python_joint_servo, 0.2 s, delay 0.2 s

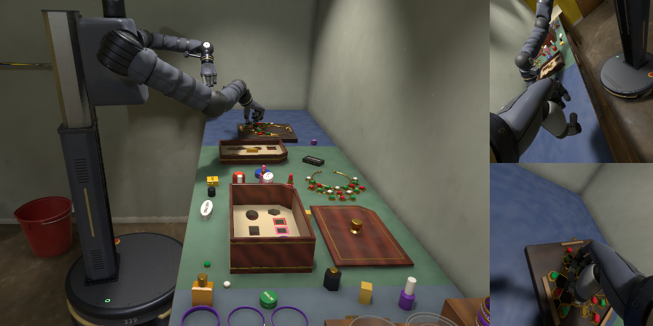R joints 57 -7 -72 62 27 -59 39, 591 177 817, 5 2 -100, 86 51 5, 2, tips 17 34 106, 19 57 108, 7 45 62, -10 42 56, -22 41 51. L joints 77 83 -85 95 128 -80 -90, 406 393 938, -1 -5 -100, 10 99 -5, 16, tips 17 -25 106, 17 -69 107, 6 -43 74, -10 -40 66, -22 -39 60. Torso joints 680. Base. Camera 144 -1320 1290, 24 89 -39, 97 -26 2
right.servo_j([0.993, -0.129, -1.250, 1.083, 0.463, -1.038, 0.677])
right.gripper.move(0.002)
right.move_thumb(0.017, 0.034, 0.106)
right.move_index(0.019, 0.057, 0.108)
right.move_middle(0.007, 0.045, 0.062)
right.move_ring(-0.010, 0.042, 0.056)
right.move_little(-0.022, 0.041, 0.051)
left.servo_j([1.342, 1.450, -1.477, 1.663, 2.233, -1.401, -1.567])
left.gripper.move(0.016)
left.move_thumb(0.017, -0.025, 0.106)
left.move_index(0.017, -0.069, 0.107)
left.move_middle(0.006, -0.043, 0.074)
left.move_ring(-0.010, -0.040, 0.066)
left.move_little(-0.022, -0.039, 0.060)
torso.move(0.680)
base.move(0.000, 0.000, 0.000)

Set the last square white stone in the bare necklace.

right.servo_j([1.021, -0.124, -1.328, 1.055, 0.502, -0.986, 0.726])
right.gripper.move(0.000)
right.move_thumb(0.017, 0.037, 0.104)
right.move_index(0.019, 0.053, 0.105)
right.move_little(-0.021, 0.041, 0.051)
left.servo_j([1.342, 1.450, -1.478, 1.662, 2.233, -1.400, -1.568])
left.move_index(0.017, -0.068, 0.107)
left.move_little(-0.021, -0.039, 0.060)
